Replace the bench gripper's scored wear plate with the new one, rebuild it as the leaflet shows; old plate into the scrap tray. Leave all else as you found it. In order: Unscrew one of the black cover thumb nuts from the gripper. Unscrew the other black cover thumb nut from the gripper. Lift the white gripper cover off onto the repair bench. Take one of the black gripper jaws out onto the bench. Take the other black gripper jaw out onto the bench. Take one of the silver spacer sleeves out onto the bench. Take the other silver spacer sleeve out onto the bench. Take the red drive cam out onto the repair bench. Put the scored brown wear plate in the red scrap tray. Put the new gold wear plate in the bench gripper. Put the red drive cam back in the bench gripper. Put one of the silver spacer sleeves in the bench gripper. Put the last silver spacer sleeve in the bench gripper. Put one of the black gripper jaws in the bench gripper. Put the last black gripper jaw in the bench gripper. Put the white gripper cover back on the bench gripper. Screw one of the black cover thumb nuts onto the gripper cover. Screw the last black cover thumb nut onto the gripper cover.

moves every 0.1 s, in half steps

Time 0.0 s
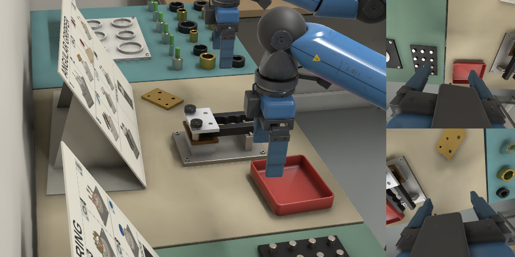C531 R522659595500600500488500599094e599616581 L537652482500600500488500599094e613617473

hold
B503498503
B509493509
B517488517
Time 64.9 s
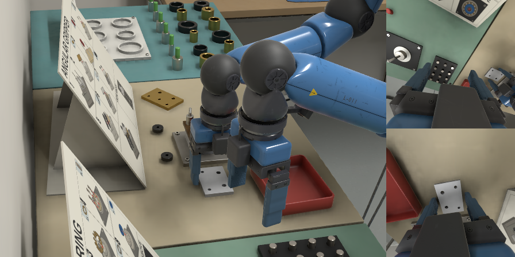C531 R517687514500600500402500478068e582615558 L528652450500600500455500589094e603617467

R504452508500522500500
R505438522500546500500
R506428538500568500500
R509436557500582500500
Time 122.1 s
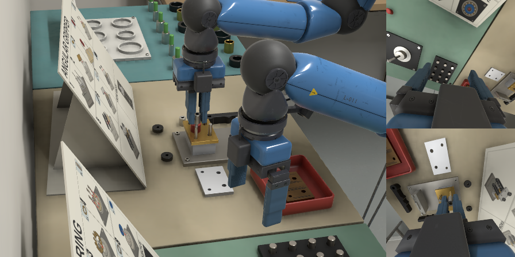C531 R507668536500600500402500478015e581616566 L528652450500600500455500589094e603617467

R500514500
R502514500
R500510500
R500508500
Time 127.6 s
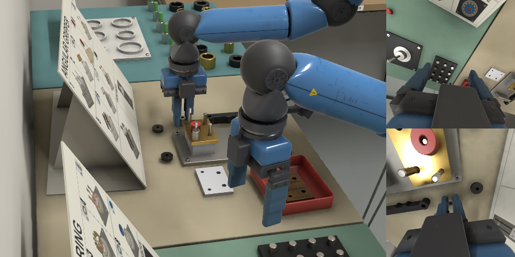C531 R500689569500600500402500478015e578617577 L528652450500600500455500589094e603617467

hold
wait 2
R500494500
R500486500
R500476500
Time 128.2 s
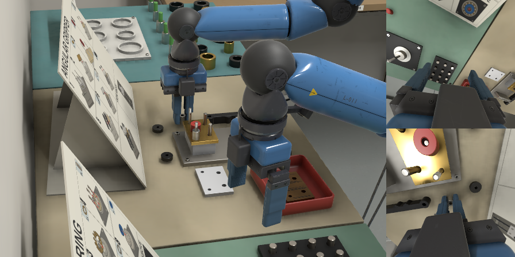C531 R500687569500600500402500478015e579617577 L528652450500600500455500589094e603617467

R502466498
R503456490
R505448478
R508440462
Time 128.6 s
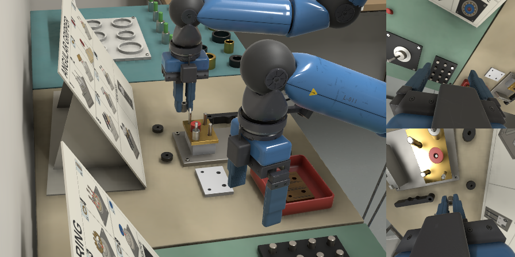C531 R500678566500600500402500478015e580617576 L528652450500600500455500589094e603617467

R511436449
R511444443
R511454443
R511476457
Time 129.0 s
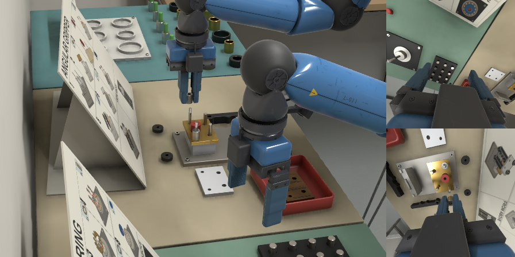C531 R503665553500600500403500478015e580617572 L528652450500600500455500589094e603617467

R508498472
R503506488
hold
hold
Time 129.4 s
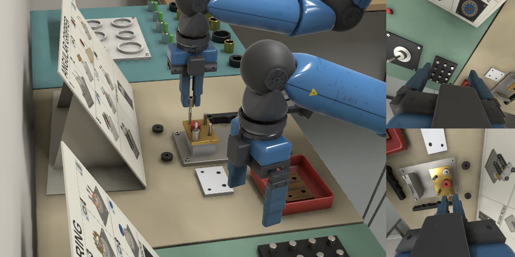C531 R504666551500600500402500478015e581617571 L528652450500600500455500589094e603617467

hold
R500502500
R500506500
R502510500
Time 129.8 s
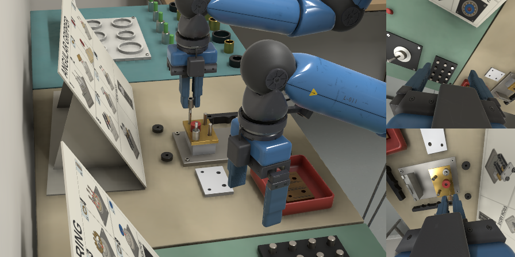C531 R504667551500600500402500478015e580617571 L528652450500600500455500589094e603617467

R502512500
R500512500
R500512500
R500510500
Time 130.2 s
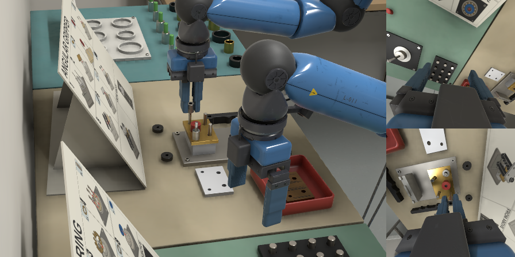C531 R504670551500600500402500478015e581617571 L528652450500600500455500589094e603617467

R500508500
R500504500
hold
hold
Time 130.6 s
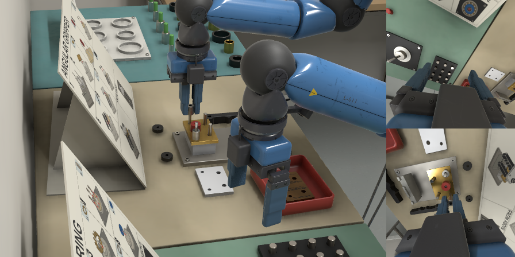C531 R504671551500600500402500478015e581617571 L528652450500600500455500589094e603617467

R500510500
R500522500
R502524500
R502522500
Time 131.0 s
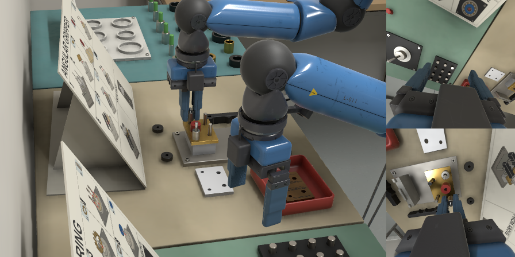C531 R504675551500600500402500478015e581617571 L528652450500600500455500589094e603617467

R500516500
R500510500
hold
hold
R500500500500500500514
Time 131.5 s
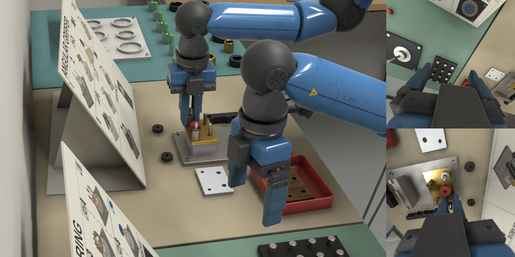C531 R504677551500600500402500478015e581617571 L528652450500600500455500589094e603617467

R500500500500500500509
hold
hold
R500498500
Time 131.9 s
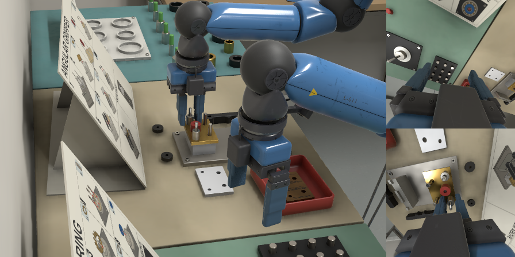C531 R504677551500600500402500478024e581617571 L528652450500600500455500589094e603617467

R500486500
R500470500
R502454500
R504446500500500500504
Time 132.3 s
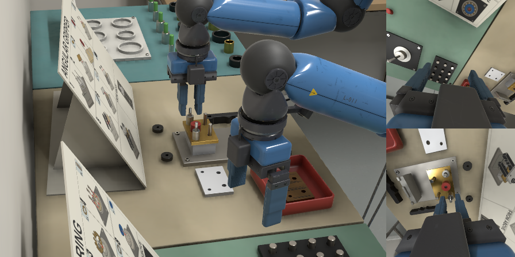C531 R504669551500600500402500478024e581617571 L528652450500600500455500589094e603617467

R520456499
R542474499
R568496498
R586512495
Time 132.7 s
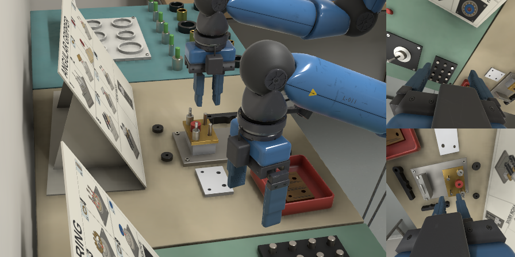C531 R515665550500600500402500478028e589620573 L528652450500600500455500589094e603617467

R593522493
R592528495
R590534495
R586536495
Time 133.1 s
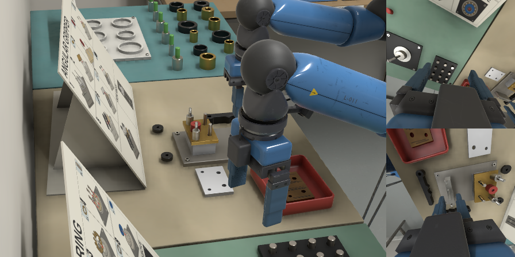C531 R536672549500600500402500478028e607624577 L528652450500600500455500589094e603617467

R586538495
R582540497
R564536498
R544528497
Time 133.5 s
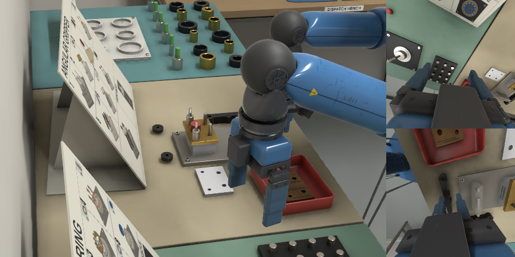C531 R551679549500600500402500478028e622624584 L528652450500600500455500589094e603617467

R522514497
R506504500
hold
hold
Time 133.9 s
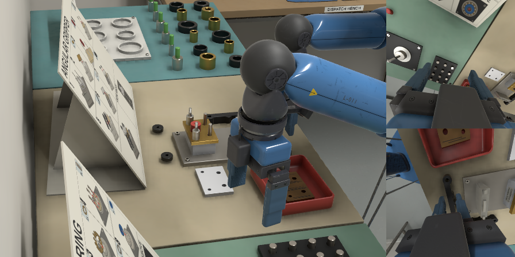C531 R553681549500600500402500478028e625624585 L528652450500600500455500589094e603617467

R500514500
R500528500500502500500
R500528500
R500524500
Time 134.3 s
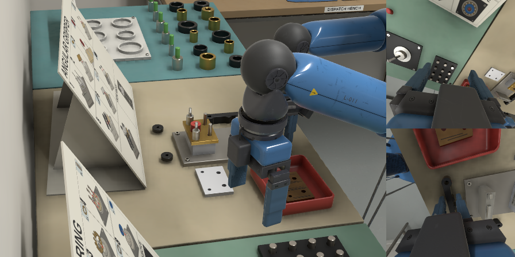C531 R553686549500600500402500479028e624624585 L528652450500600500455500589094e603617467

R500518500
R500512500
R500506500
hold
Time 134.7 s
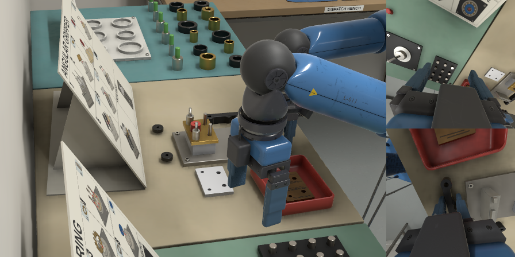C531 R553689549500600500402500479028e624624585 L528652450500600500455500589094e603617467

hold
R500500500500500500472
hold
hold
hold
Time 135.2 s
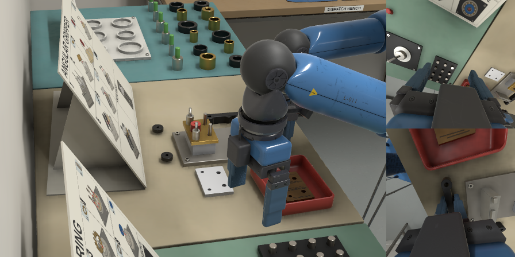C531 R553689549500600500402500479019e624624585 L528652450500600500455500589094e603617467

hold
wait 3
R500496500
R500492500
R500488500
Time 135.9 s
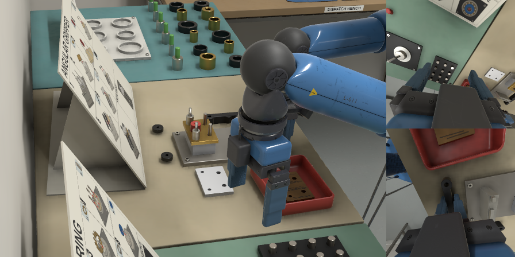C531 R553688549500600500402500479019e624624585 L528652450500600500455500589094e603617467

R500484500500502500500
R494474498500514500500
R484460495500534500500
R466450492500566500500
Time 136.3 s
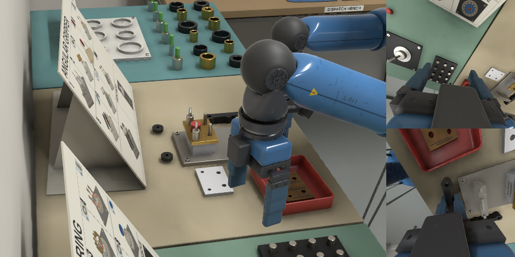C531 R551681548500600500400500498019e623624584 L528652450500600500455500589094e603617467

R449446489500594500500
R441450488500608500500
R441460486500610498500
R435466486500610500500
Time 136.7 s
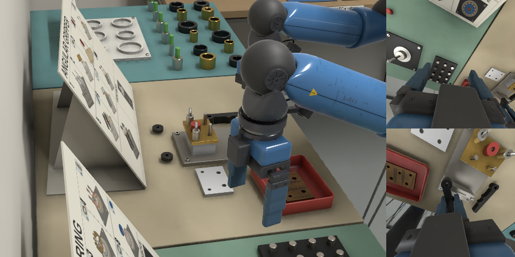C531 R537671545500600500431500572019e611624579 L528652450500600500455500589094e603617467

R431470486500604500500
R441484486500578500500
R455500489500550502500
R476504495500526502500
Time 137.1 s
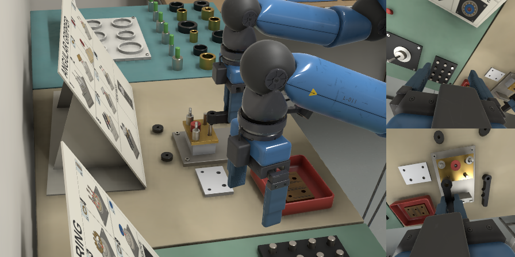C531 R526669542500600500474500597019e599623573 L528652450500600500455500589094e603617467

hold
hold
hold
hold
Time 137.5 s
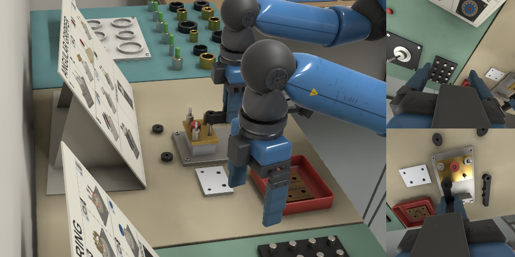C531 R525669542500600500478500598019e598623573 L528652450500600500455500589094e603617467

hold
R500504500
R500508500
R502510500
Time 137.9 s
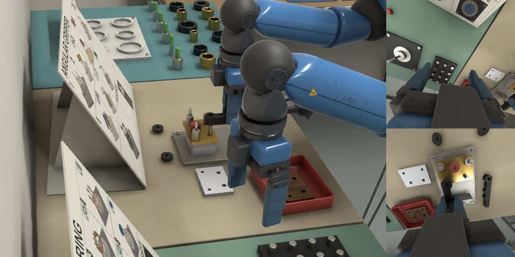C531 R525670542500600500478500597019e598623573 L528652450500600500455500589094e603617467

R502512500
R500516500
R500520500
R500522500
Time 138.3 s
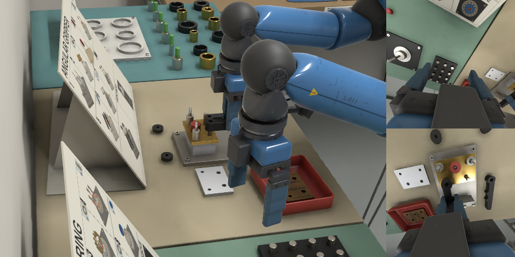C531 R526673542500600500478500597019e599623573 L528652450500600500455500589094e603617467

R500522500
R500516500
R500508500
hold
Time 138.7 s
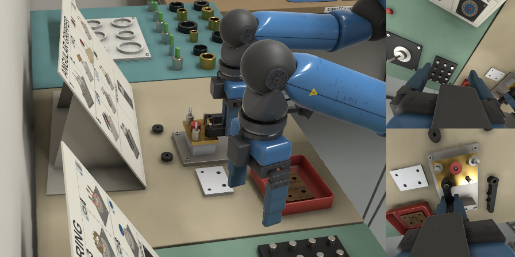C531 R526677542500600500478500597019e599623574 L528652450500600500455500589094e603617467

hold
R500502500500500500515
R500502500500500500509
hold
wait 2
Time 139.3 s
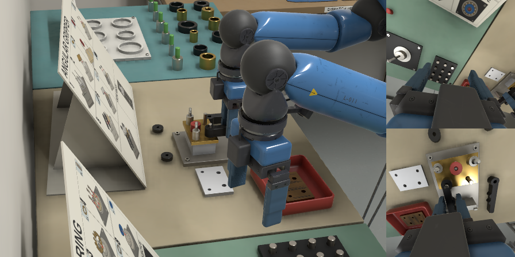C531 R525677542500600500478500597028e599623573 L528652450500600500455500589094e603617467

hold
R500494500
R500488500
R500480500
R502470500
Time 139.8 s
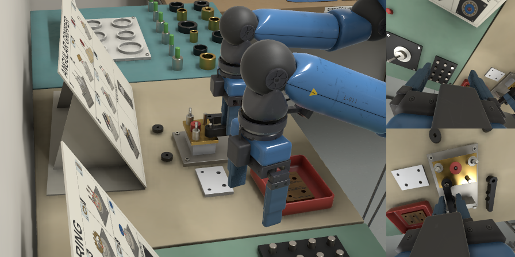C531 R525675542500600500478500597028e599623573 L528652450500600500455500589094e603617467

R501470512
R502478536
R502492562
R501508586
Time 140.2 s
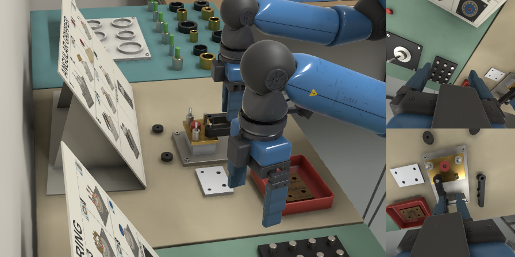C531 R526670550500600500478500597028e601623575 L528652450500600500455500589094e603617467

R502524596
R504536596
R503540580
R501540554
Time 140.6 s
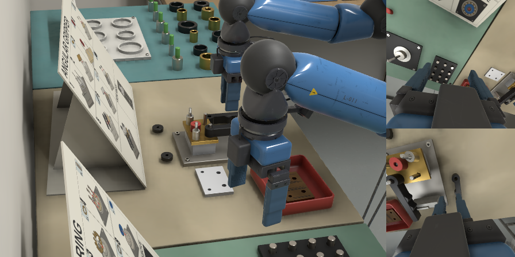C531 R526677570500600499478501597028e605624579 L528652450500600500455500589094e603617467

R500530528
hold
R500502502
R500500500
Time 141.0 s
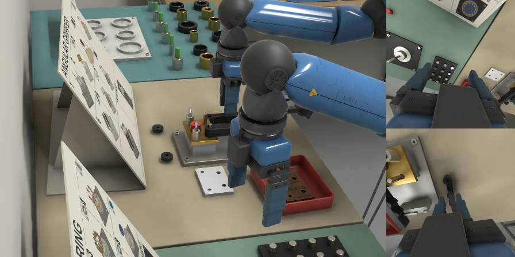C531 R526681574500600500478500597028e606624580 L528652450500600500455500589094e603617467

hold
R502506500
R502520500
R502528500
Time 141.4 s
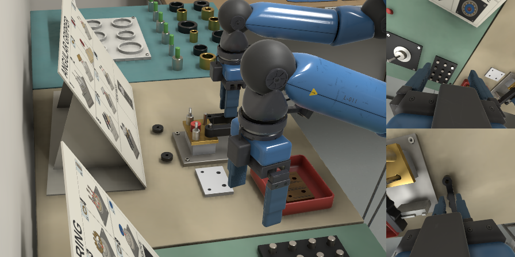C531 R526684574500600500478500597028e606624580 L528652450500600500455500589094e603617467

R500526500
R500520500
R500516500
R502510500
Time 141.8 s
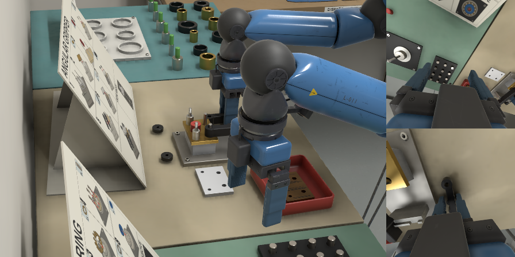C531 R526689574500600500478500597028e606624580 L528652450500600500455500589094e603617467

hold
hold
R500498500500500500472
hold
hold
